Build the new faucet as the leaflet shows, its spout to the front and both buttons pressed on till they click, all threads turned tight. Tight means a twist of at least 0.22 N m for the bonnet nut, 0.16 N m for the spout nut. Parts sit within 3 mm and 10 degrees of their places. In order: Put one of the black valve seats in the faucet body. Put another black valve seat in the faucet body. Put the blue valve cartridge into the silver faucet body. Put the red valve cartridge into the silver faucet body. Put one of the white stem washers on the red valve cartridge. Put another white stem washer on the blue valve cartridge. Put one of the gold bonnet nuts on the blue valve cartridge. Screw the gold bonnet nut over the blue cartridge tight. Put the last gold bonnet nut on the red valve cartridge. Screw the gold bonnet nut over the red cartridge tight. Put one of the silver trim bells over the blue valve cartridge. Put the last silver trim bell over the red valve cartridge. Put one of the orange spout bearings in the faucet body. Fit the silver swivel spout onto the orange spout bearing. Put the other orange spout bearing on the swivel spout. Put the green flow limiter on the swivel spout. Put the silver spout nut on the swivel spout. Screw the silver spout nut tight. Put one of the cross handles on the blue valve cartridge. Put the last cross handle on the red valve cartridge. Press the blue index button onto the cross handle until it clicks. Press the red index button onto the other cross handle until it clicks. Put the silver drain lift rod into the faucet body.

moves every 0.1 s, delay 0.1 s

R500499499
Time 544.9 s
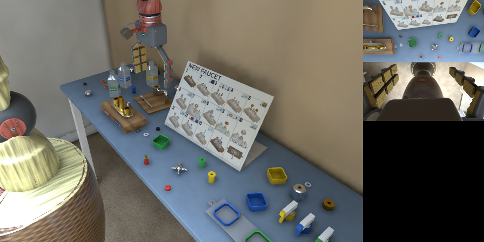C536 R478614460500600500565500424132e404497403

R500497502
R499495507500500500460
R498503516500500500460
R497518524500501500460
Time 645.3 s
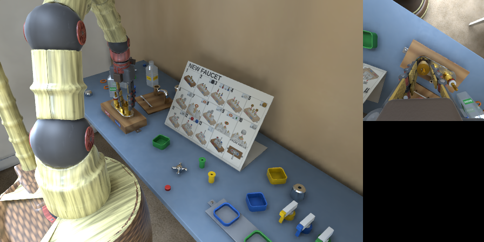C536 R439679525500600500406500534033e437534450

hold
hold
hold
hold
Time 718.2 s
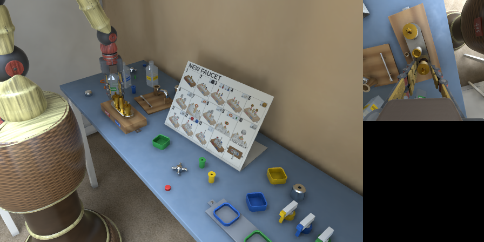C536 R424679545499600500407499462039e390518507

R502479501501499500500
R511470506501496500500
R522466512500492500525
R536472521500488500500
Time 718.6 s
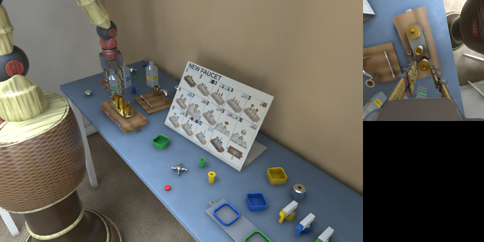C536 R426672546499600501408500460039e387515504

R545483527500486500500
R550495530500485500500
R550501531500485499500
R549505530500485499500
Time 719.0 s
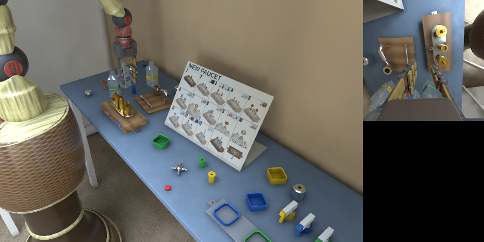C536 R442665557499600500417499444043e394516508

R548508529500485499500
R549509529501485499500
R549510529501485499500
R549509529501485499500
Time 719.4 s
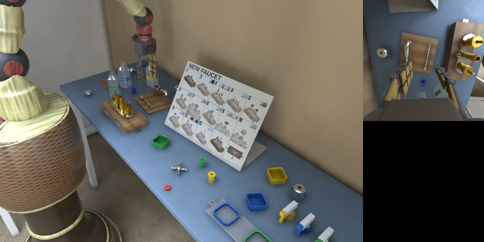C536 R462668569499600499431499428064e407526517

R548510529501485499500
R548512529501485499500
R546516528501486499500
R540521524501487499500
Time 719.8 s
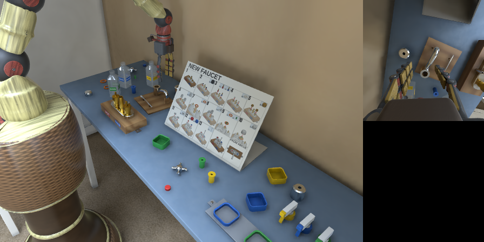C536 R482673581499600500447499415064e419539526

R532524519501488499500
R520522511501492499500
R510518505501496499500
R503512501
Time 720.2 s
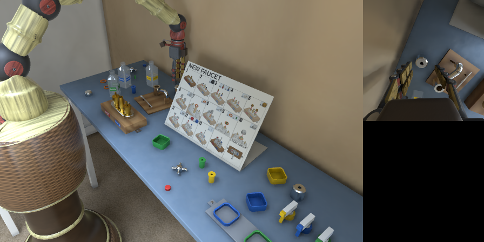C536 R496682590499600499462499408064e429553532

R500508499
R499503499
hold
hold
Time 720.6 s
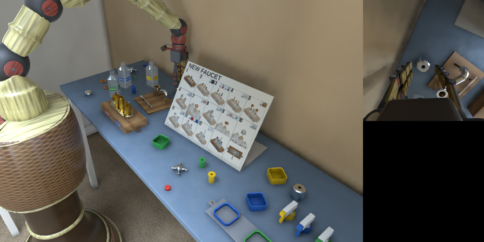C536 R496687590499600500463500407064e430556533

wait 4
R499498499
hold
hold
hold
R500505498500500500489
R500512498
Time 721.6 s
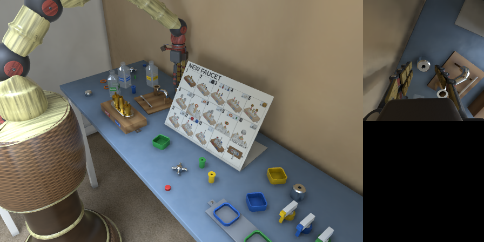C536 R496687590500600500463500407064e430556533

R499515498
R499512499
R499506498
hold
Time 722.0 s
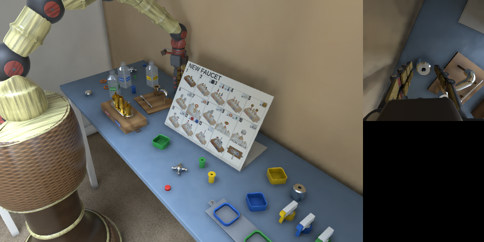C536 R496692590499600500463500407059e431560535

R500498498
R499498499500500499481
R500499499
R500498499
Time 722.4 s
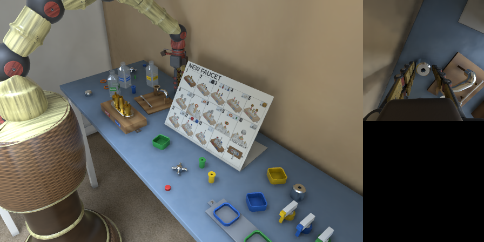C536 R496693590500600500463500407046e431560535

hold
hold
hold
R499497498500500500490
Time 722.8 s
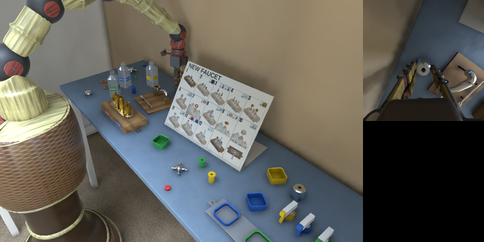C536 R496693590500600500463500407041e431560535

R499488498
R498477497
R494462493
R488454485
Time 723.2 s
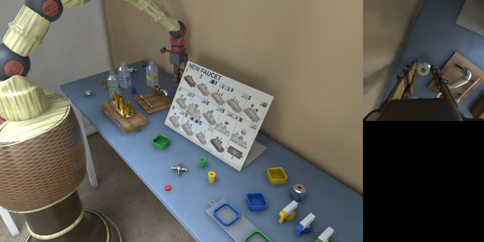C536 R496687590501600500463500407041e430557534

R480452475
R473457467500500501500
R467466461
R465473458
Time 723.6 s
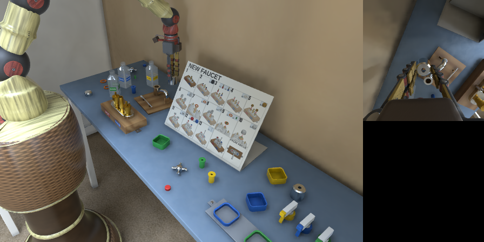C536 R487670580501600501463501407041e422540526

R463479455
R462483454
R460487453
R460489453
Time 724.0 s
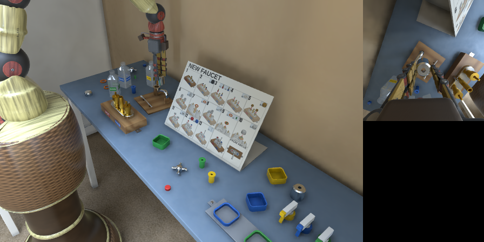C536 R472662562501600501463501407041e410525514

R460490453
R461490453
R460491453
R461492454
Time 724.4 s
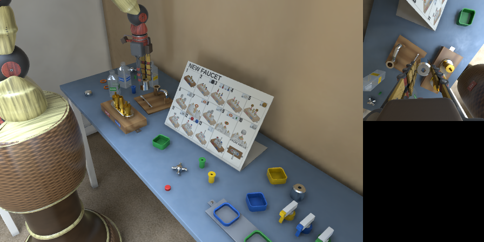C536 R456659544501600501463501407041e397515501

R463496456
R468500462
R477506472
R486511483
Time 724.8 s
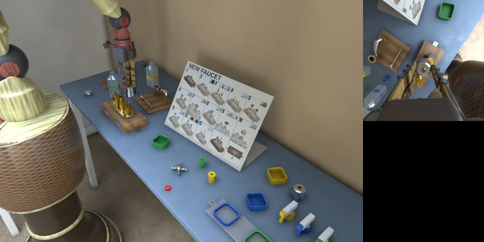C536 R442658528501600501463501407041e385509491

R493511492
R497508497
R499503498
R499500498
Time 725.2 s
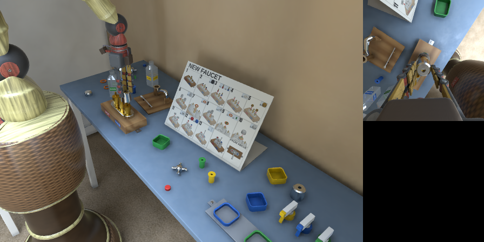C536 R440662525500600500463500407041e386510490

hold
hold
hold
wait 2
R500499499
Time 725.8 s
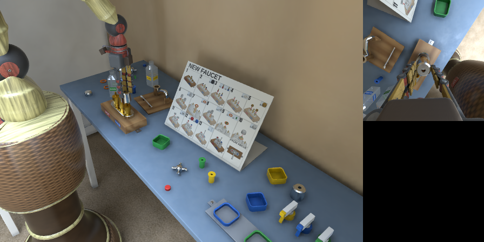C536 R440662525500600500463500407041e386510490

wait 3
R499504499
R499510499
R499514499
R500514499
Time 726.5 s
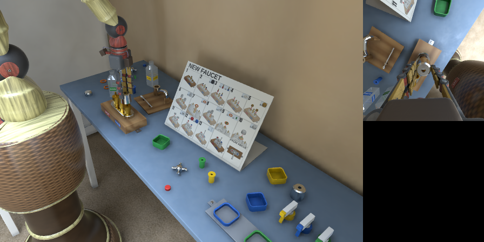C536 R440665525500600500463500407041e387511491

R500515499
R500515499
R500512499
R499509499
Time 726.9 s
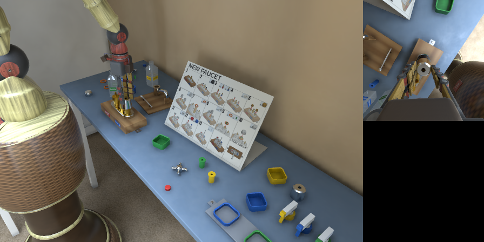C536 R440671525500600500463500407041e392514494

R499508499
R499509499
R500510499
R500509499
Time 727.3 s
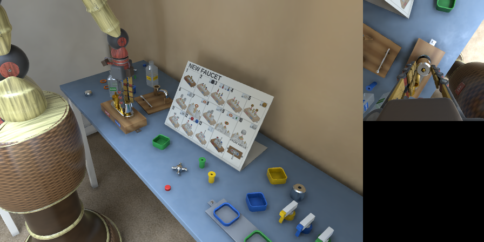C536 R440676525500600500463500407041e395516496

R500505499
hold
hold
R499499499500500500510
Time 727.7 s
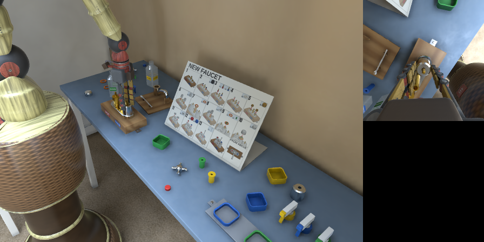C536 R440679525500600500463500407041e397518497

R499499499500500500508
hold
hold
hold
